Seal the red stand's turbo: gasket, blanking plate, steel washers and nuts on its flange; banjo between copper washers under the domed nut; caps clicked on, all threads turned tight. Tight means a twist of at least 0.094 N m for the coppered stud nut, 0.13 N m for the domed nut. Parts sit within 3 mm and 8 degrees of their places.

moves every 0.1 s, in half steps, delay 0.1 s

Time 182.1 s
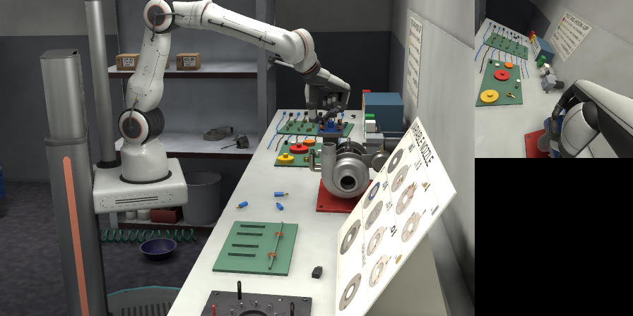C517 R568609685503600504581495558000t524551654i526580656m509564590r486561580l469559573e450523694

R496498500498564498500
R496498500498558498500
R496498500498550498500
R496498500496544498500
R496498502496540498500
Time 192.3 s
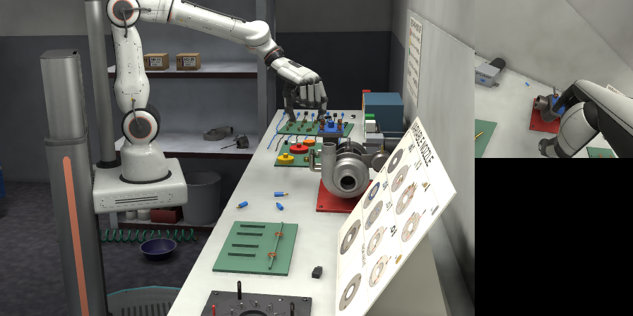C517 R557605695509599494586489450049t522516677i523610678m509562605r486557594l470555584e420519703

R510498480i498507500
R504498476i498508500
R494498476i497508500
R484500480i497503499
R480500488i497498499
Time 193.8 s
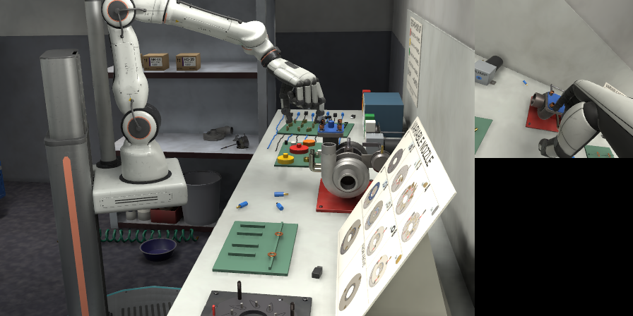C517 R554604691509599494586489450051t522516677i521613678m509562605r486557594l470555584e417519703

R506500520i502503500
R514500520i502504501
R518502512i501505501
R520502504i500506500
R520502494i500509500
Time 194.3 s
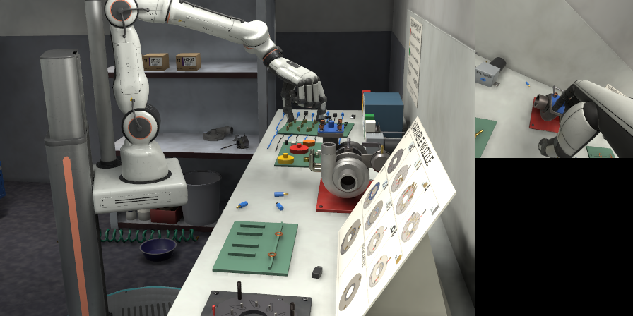C517 R556604695509599494586489450049t522516677i523610678m509562605r486557594l470555584e420519703

R518502486i499511500
R510500480i499509500
R502498476i498507500
R494498478i498503499
R488498482i498499499
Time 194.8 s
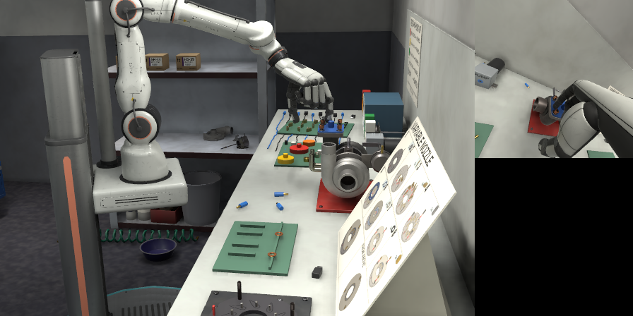C517 R559605692508599494586490451055t522516677i523623678m509562605r486557594l470555584e422519703

R484498490i499498500
R480498496i499496500
R480500504i500494500
R484500510i501493500
R490500516i501492500
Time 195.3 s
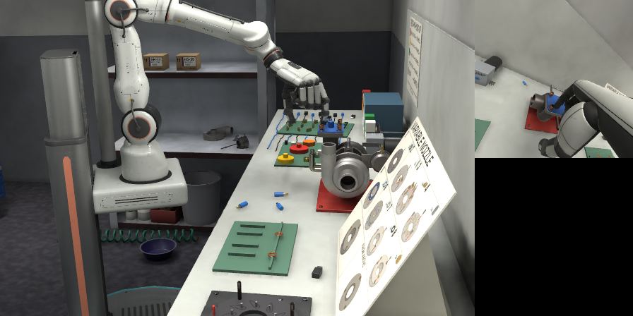C517 R555605690509599494586489450056t522516677i519623677m509562605r486557594l470555584e417519703

R494502522i502492501
R504502522i503493501
R512502522i504494501
R520504518
R522504508i503501500
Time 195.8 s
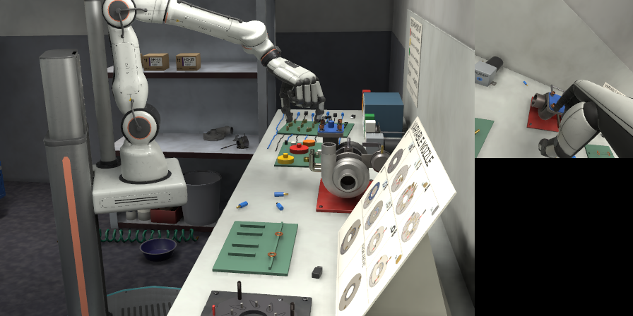C517 R555604695509599494585489449050t522516677i521612678m509562605r486557594l470555584e419519703

R520500496i501504500
R516500488i500506500
R510500482i499507500
R504500476i498508500
R496500476i497509500
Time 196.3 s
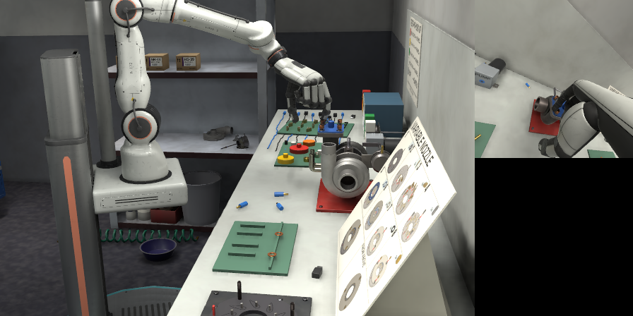C517 R559605693509599494586490451050t522516677i524612678m509562605r486557594l470555584e422519703

R486500476i497506500
R480500486i497500500
R478498496i498497500
R480498504i499496500
R484500510i501494500
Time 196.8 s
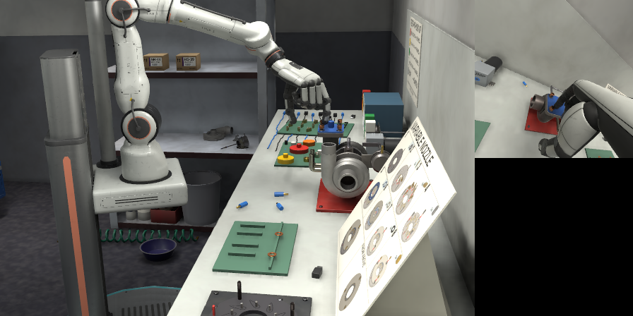C517 R556605690509599494586489450056t522516677i520623678m509562605r486557594l470555584e419519703

R490500516i502493500
R496500520i502494500
R502502522i503494501
R512502522i504495501
R520504520i505496501
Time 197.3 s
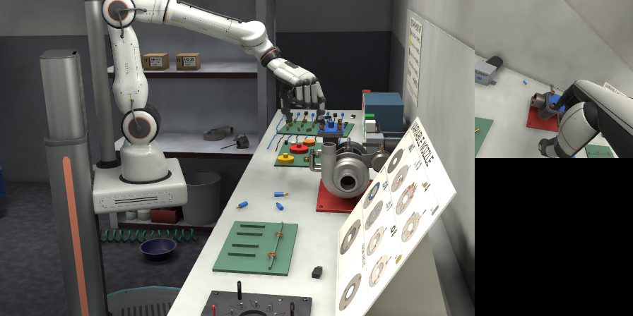C517 R553604692509599493585489449053t522516677i518618678m509562605r486557594l470555584e417519703

R524506512
R520502496i502503500
R516500488i500505500
R510498482i499506500
R504498478i498508500
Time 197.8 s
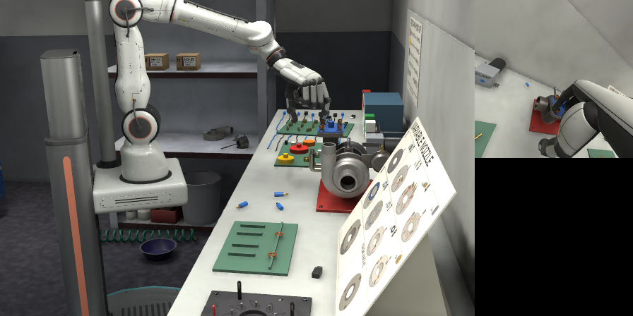C517 R559605694508599494586490450049t522516677i524610678m509562605r486557594l470555584e422519703

R496498476i498510500
R486500476
R480502484i497501500
R480500494i497497500
R480500504
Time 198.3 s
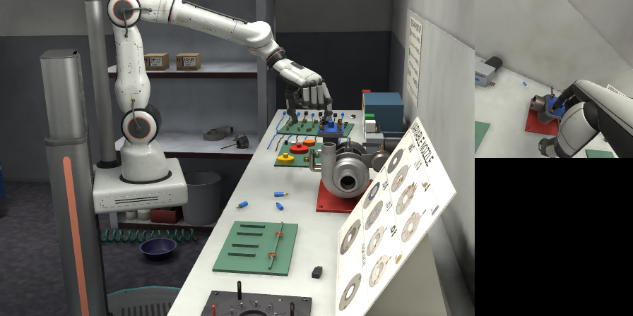C517 R557605689509599494586489450056t522516677i521624678m509562605r486557594l470555584e419519703

R482500510i499494500
R490498516i501493500
R496500522i502493500
R504502522i503494500
R512502520i504496500
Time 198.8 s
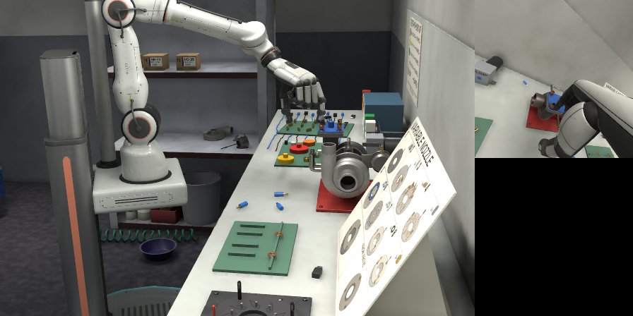C517 R553605692509599493585489449053t522516677i518618678m509562605r486557594l470555584e417519703

R520502520
R526502518i505496500
R530504514
R530504510i506502501
R526504506i506506502
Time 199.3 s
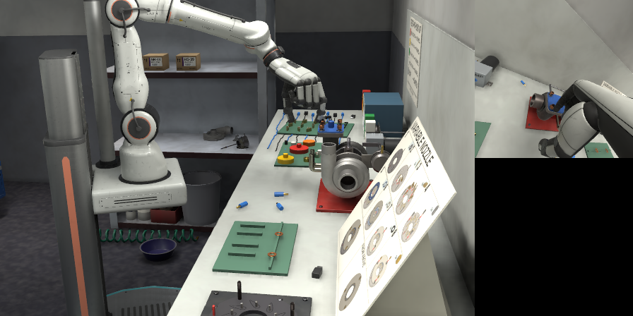C517 R555604691508599493583489445049t522516677i519609677m509562605r486557594l470555584e420519703

R522504502i506511502
R520504496i506515502
R516502490i506520503
R512496490i506524503
R508490492i505527502
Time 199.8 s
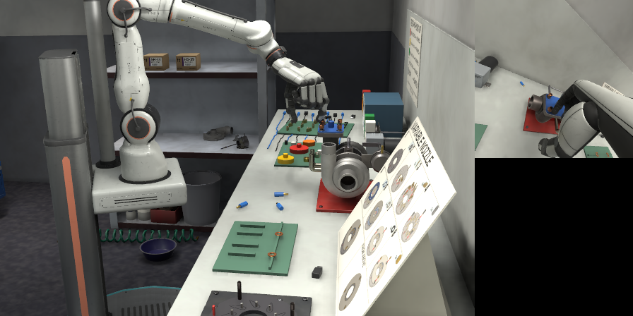C517 R557604689509599493584489447044t522516677i522601677m509562605r486557594l470555584e421519703

R500486492i499505499
R494478496i495494499
R494482498i495491500
R498490500
Ri499498500
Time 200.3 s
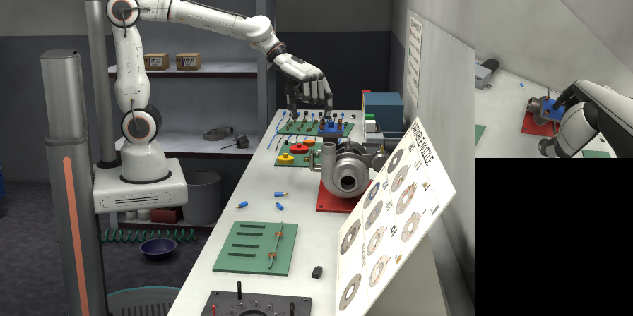C517 R558600687509599494586490450053t522516677i522618679m509562605r486557594l470555584e420519703

hold
hold
hold
hold
hold
R500500498
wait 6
R506486502
R516480504
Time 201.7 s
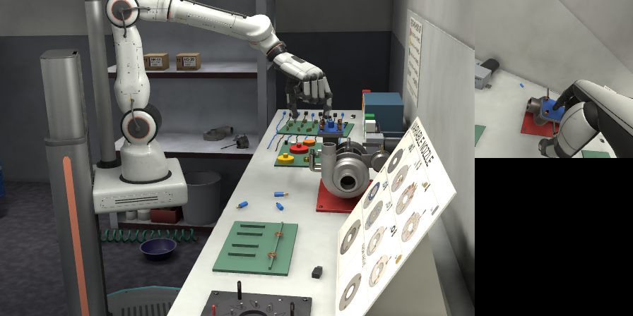C517 R558600687508599494586490450053t522516677i521618678m509562605r486557594l470555584e420519703

R528500508
R534526510
R522536506
R508530502
R508514506
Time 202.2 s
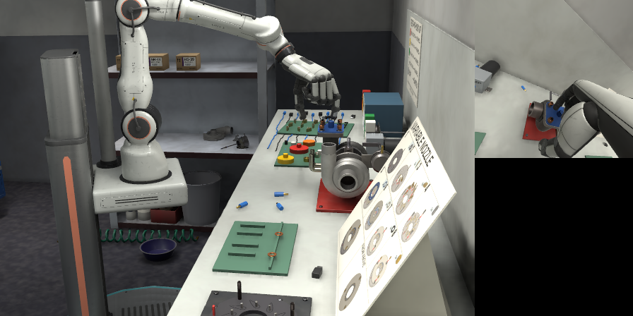C517 R564602689508600494586490450053t522516677i521618678m509562606r486557594l470555584e427519703

R514504514
R518500516
R518498518
R520498510i502507500
R520500500i501508500
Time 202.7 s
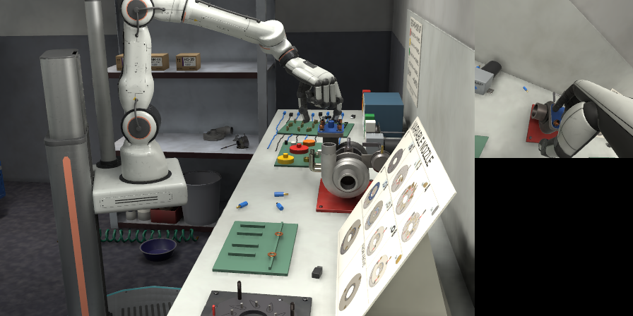C517 R568604692508599494586490450050t522516677i521612678m509562606r486557594l470555584e431519704

R520500492i501510500
R516498484i500512500
R508498478i499509500
R500498478i498506500
R492498480i498501500
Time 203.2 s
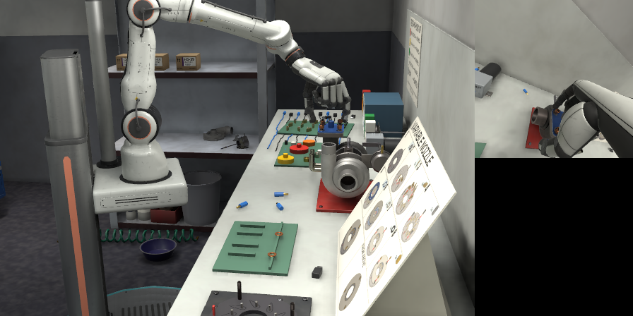C517 R572605691508599494586490450055t522516677i523622678m509562606r486557594l470555584e435519704

R486498484i499496500
R482498490i500494500
R480500498i500493500
R480498506i501493500
R484498512i501492500
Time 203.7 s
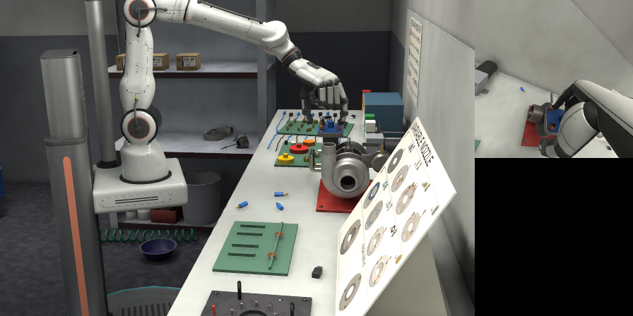C517 R569605687509599494586490450055t522516677i521622678m509562606r486557594l470555584e432519703

R488498520i502491500
R496498524i502491500
R506498524i503494500
R514500522
R520500518i504502501
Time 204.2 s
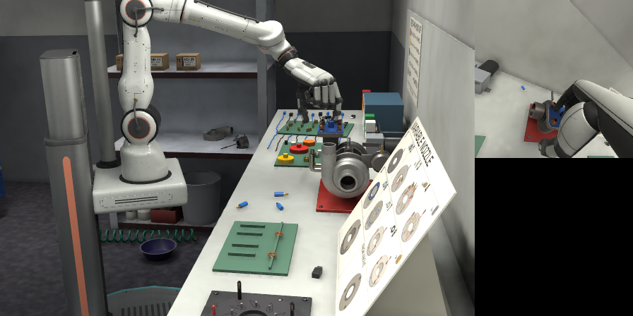C517 R567605690509599494585489448050t522516677i519611677m509562605r486557594l470555584e430519703

R520500504i502504501
R518500494i501507501
R514498486i499507500
R508500480i498507500
R500498478i498507500
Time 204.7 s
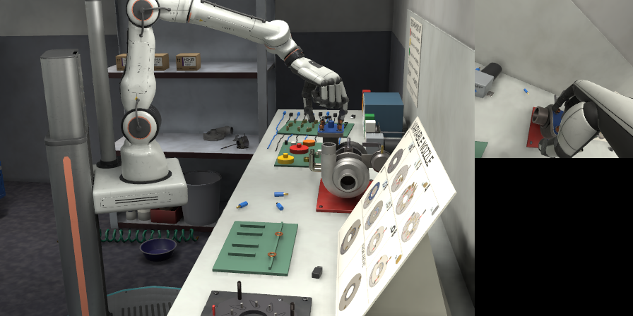C517 R572605692508599494586490450050t522516677i524613679m509562605r486557594l470555584e435519704

R492498478i497505499
R484498480
R480498488i498498499
R478498498i499496500
R480498506i500495500
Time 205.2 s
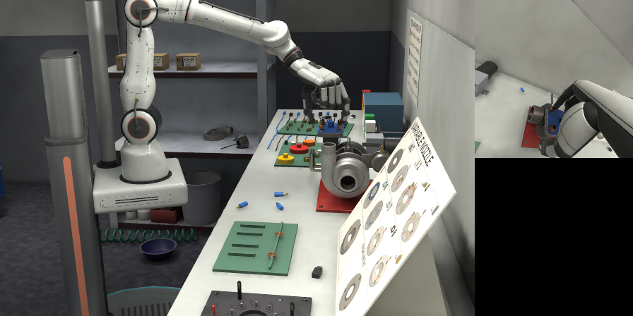C517 R570605687509599494586490450055t522516677i521622677m509562605r486557594l470555584e433519703

R484498512
R488500518i501492501
R496502522i502491501
R504502524i504491501
R514502522
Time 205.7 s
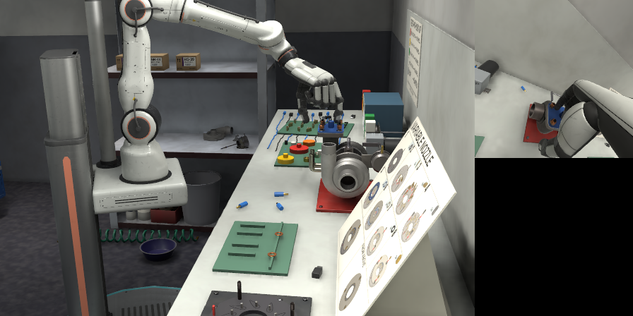C517 R566604689509599494585489449053t522516677i518617678m509562605r486557594l470555584e430519703

R522502520i505498501
R524504508i503503501
R518502494i501506500
R514498486i500506500
R508498480i499507500
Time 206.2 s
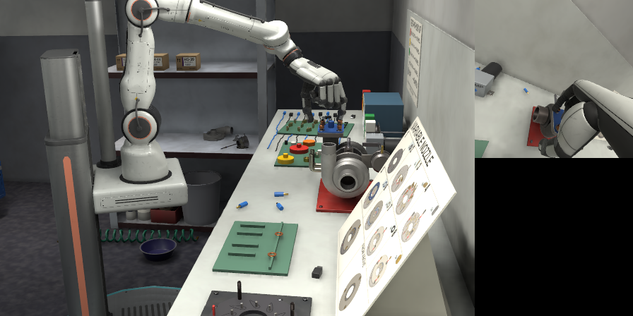C517 R571605692508599494586490450049t522516677i524611678m509562605r486557594l470555584e434519704

R502498476i498508500
R492498478i498507500
R484498480i497502499
R480498488i497499499
R478500496i498496499
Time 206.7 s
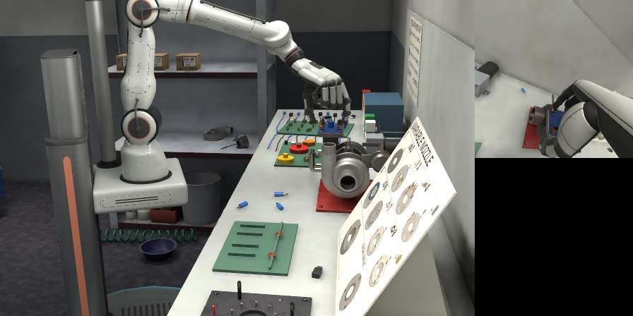C517 R571605688509599494586490451055t522516677i523623678m509562605r486557594l470555584e434519703

R480498506i499495500
R484498512i501494500
R490500518i501493501
R496500522i502492501
R504500524i503492501
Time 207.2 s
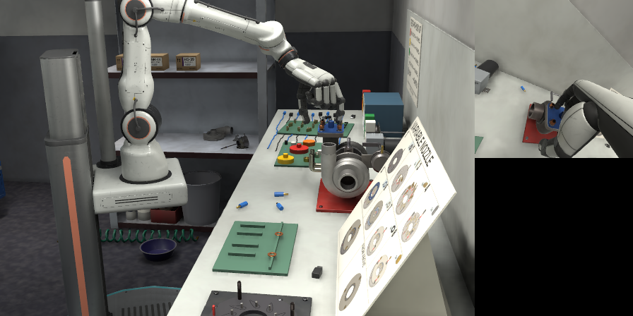C517 R567605689509599494585489449054t522516677i518620677m509562605r486557594l470555584e430519703

R514502522i504495501
R522502518i505497500
R524504510i504503500
R518502494i501506500
R516500486i500507501
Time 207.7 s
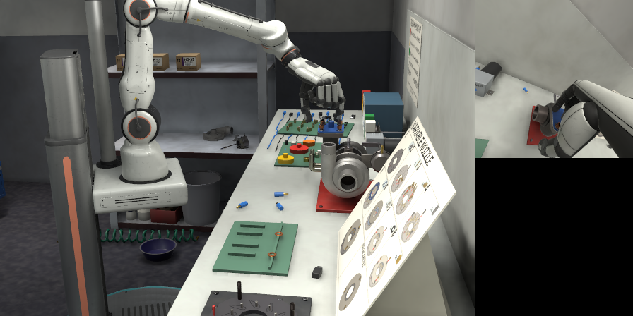C517 R570605693508599494586489450049t522516677i523610678m509562605r486557594l470555584e433519704

R508498480i498507500
R502498478i498507500
R492498478i497505500
R484500482i497501500
R480498488i498498500
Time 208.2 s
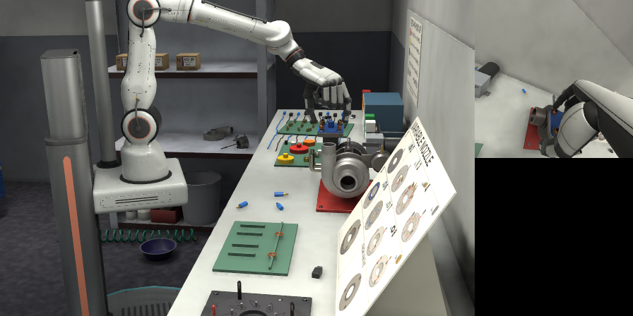C517 R572605688508599494586490451055t522516677i522622678m509562605r486557594l470555584e434519703

R480498496i499496500
R480498506i500495500
R482500512i501494500
R490500518i502493500
R496500522i502493500
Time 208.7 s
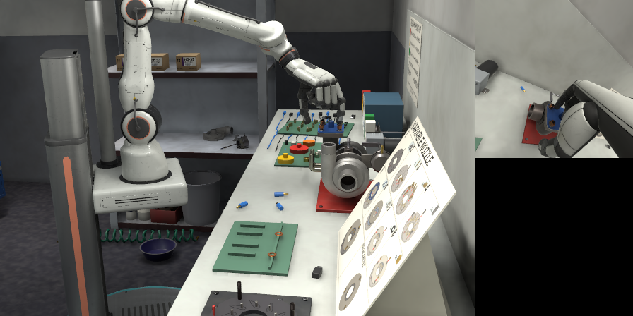C517 R567605688509599494586489450055t522516677i519621678m509562605r486557594l470555584e430519703

R506500524i503494500
R514502522i504496500
R522502518
R522504506i503503501
R518500494i501506501
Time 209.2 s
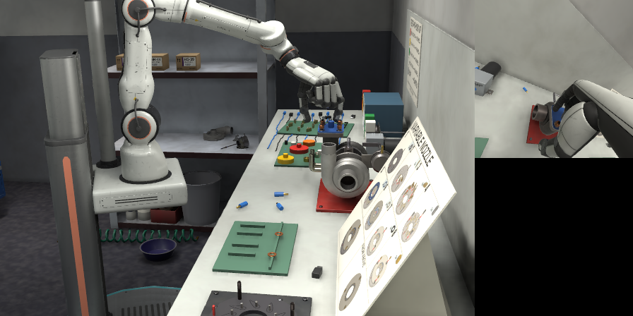C517 R569605693509599494586489450049t522516677i522610677m509562605r486557594l470555584e433519704

R516498486i500507501
R508498480i499507500
R502500478i498508500
R498498484
Ri497502500
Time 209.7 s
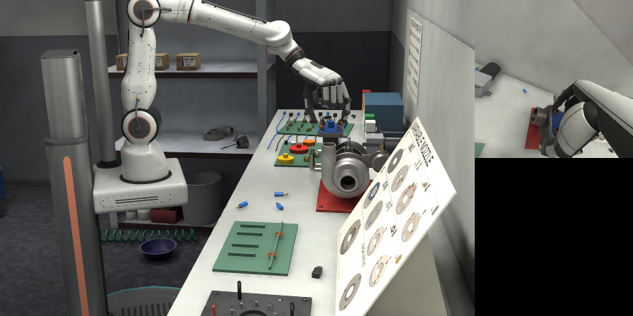C517 R572605689508599494586490451054t522516677i523620678m509562605r486557594l470555584e435519704

Ri498499500
Ri498497500
R498500498i499496499
R492500494i500496499
R486500488i500496500
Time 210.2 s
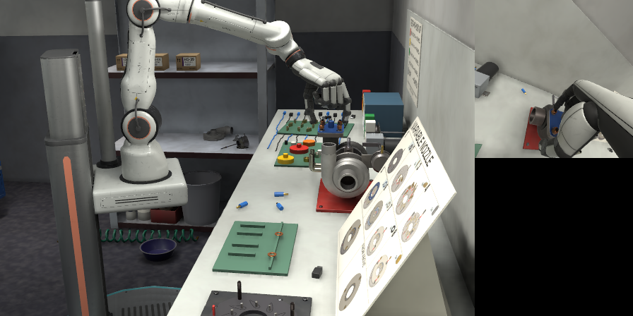C517 R572605689509599494586490450054t522516677i520621678m509562605r486557594l470555584e435519703

R482498490i501495500
R478500498i501494500
R480500506i501493500
R484500514
R490500520i502494501
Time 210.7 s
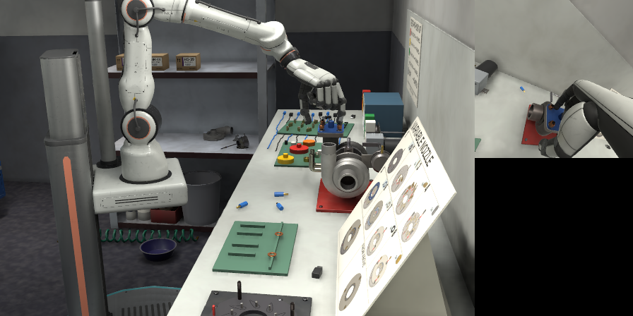C517 R567605688509599494586489450053t522516677i519619677m509562605r486557594l470555584e430519703

R496500522i503494501
R506502522
R514502522
R520502518i504502500
R520502504i502503500
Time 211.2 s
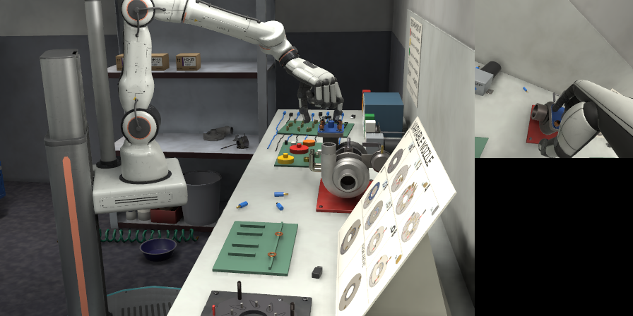C517 R568605692509599494586489449050t522516677i522611678m509562605r486557594l470555584e431519704

R516500492i501505500
R514498486i499505500
R508498482i498506500
R500500480i497505500
R492500476i497506500
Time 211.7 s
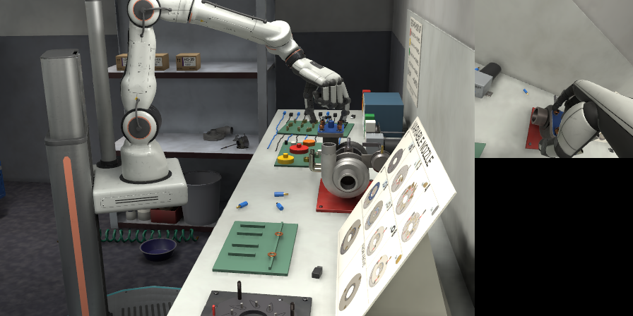C517 R572605691508599494586490451052t522516677i524616678m509562605r486557594l470555584e435519704

R484500480i497501500
R480498490i498498500
R478498498i499496500
R482498506i500495500
R484498512i501494500
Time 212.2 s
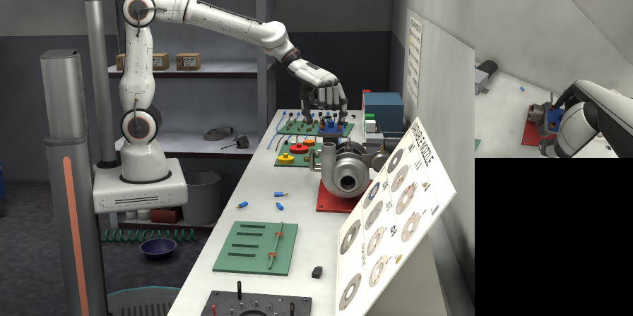C517 R568605687509599494586489450055t522516677i519622678m509562605r486557594l470555584e432519703

R488500518i502493500
R496502522
R504502522i503494500
R514504520i504496501
R520504520i505496501
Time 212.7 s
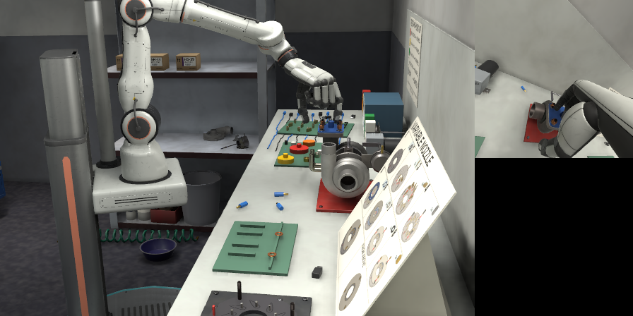C517 R567605690509599493584489448052t522516677i518616677m509562605r486557594l470555584e431519703

R526504518
R530504514i506499501
R530506510i506502501
R526506506i506506501
R520508502i506511501
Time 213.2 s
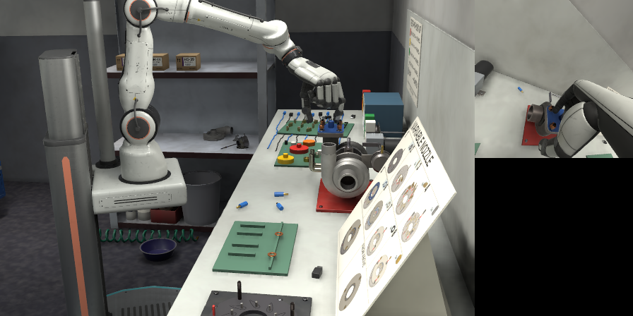C517 R569604688508599492583489445046t522516677i520605677m509562605r486557594l470555584e434519704

R518506496i507516502
R514504492i507520502
R512496492i506524502
R506492494i505525501
R496482492i497502500
